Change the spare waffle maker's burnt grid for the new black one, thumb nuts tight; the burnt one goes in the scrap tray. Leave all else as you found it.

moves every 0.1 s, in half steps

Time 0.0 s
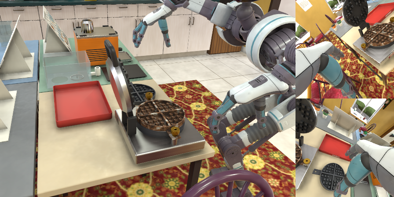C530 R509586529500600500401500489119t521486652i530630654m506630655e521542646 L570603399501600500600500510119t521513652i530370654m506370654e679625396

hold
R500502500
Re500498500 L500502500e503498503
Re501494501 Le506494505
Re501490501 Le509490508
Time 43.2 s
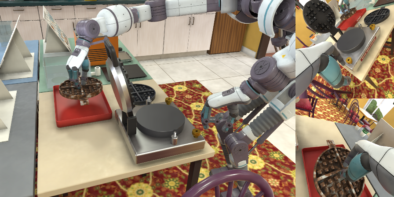C530 R427633509502600500453501412002t523543653i524574655m509556578e515567614 L565628430500600500599500483026t521474653i522410655m509446592e662490393

R486554495e505532474
R496540499e504520490
R501522499e503512497
Re501502501
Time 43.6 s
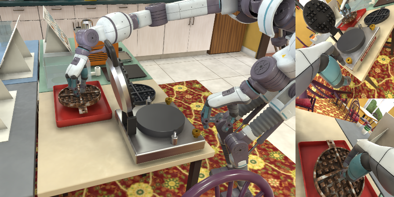C530 R425641509501600500453501412002t523543653i524574655m509556578e516572610 L565628430500600500599500483026t521474653i522410655m509446592e662490393

hold
hold
hold
hold
R498510511500498500500
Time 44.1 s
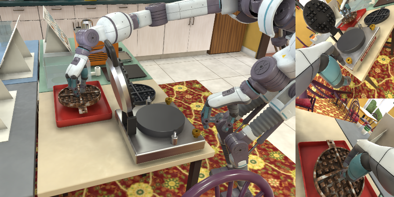C530 R425641509501600500453500412002t523543653i524574655m509556578e516572610 L566628430500600500599500483026t521474653i522410655m509446592e662490392

R495524520501496501500
R497536519
R498532509
R500526500e503512494
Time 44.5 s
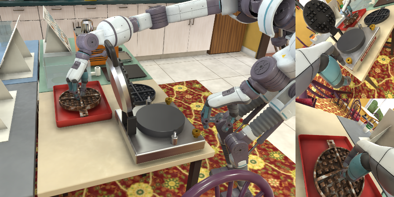C530 R424648512500600501454501411002t523543653i524574655m509556578e517576610 L565628430500600500599500483026t521474653i522410655m509446592e662490392

R501518499e501506493
R501510499e501504496
R501504501e500500500
hold
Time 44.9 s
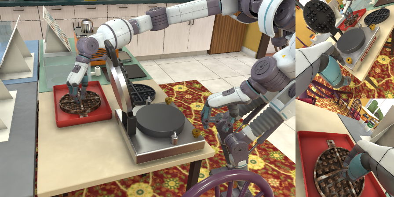C530 R424651512500600501454501411002t523543653i524575655m509556578e517577609 L566628430500600500599500483026t521474653i522410655m509446592e662490392

hold
hold
R500500500
R500504500
R500496500t505529489
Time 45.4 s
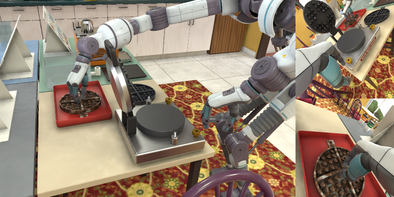C530 R424651512500600501454501411002t523543653i524574655m509556578e517577609 L566628430500600500599500483026t521474653i522410655m509446592e662490392

hold
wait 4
Rt505527489
R500500500t502514496i502486496
R500502500t500500501i500501500
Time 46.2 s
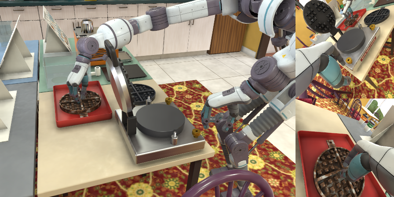C530 R424651512500600501454501411003t523542653i524575655m509556578e517577609 L566628430500600500599500483026t521474653i522410655m509446592e662490392

R500500500t500499500
R500500500
R500498500t500500499i500500499
R500492500t500499499i500501499
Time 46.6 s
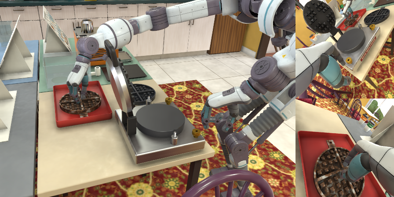C530 R424651512500600501454501411007t523540653i524577655m509556578e517577609 L566628430500600500599500483026t521474653i522410655m509446592e662490392

R500466500t500495500i499505500m500500502
R504438501t499494500i499506500m500499507
R523418510i499504500
R548420519t499498500i500501500m500499505e499454575
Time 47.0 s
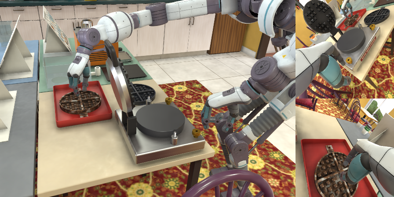C530 R427638513500600501454501411014t522534653i523583655m509555584e516572614 L566628430500600500599500483026t521474653i522410655m509446592e662490392

R576446529i500499500m500497506e507462599
R597478537m500498505e516478604
R608500542m500499505e526492608
R609498540t499499500i499501500e529494599
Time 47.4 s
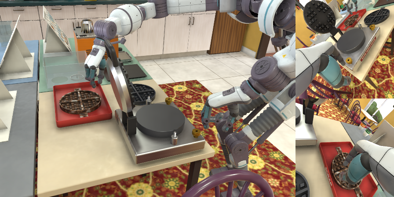C530 R447633520499600501454500411013t522534653i523582655m509553590e519566635 L566628430500600500599500483026t521474653i522410655m509446592e662490392

R611504542m500501502e533496595
R609502540498502496500t500499500m500501502e532496583
R609500540e535496581
R609502540500500497500e536500573
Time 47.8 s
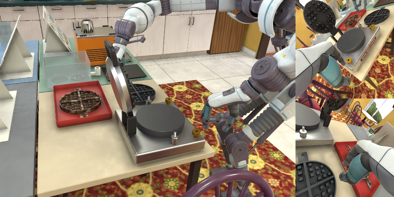C530 R469633528499600500453499412015t521533653i523583655m509554592e525565653 L566628430500600500599500483026t521474653i522410655m509446592e662490392

R608504539e537500569
R599506537500500497500e537502563
R581522530e530510547
R558538520e523520529
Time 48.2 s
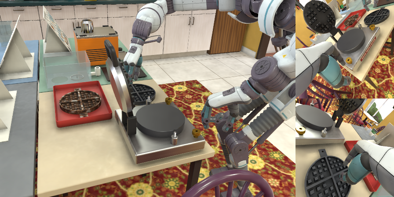C530 R488635535499600500453499412015t521533653i523583655m509554592e533566666 L566628430500600500599500483026t521474653i522410655m509446592e662491392

R532546510e513522512
R510544504e506520503
R503528500
hold
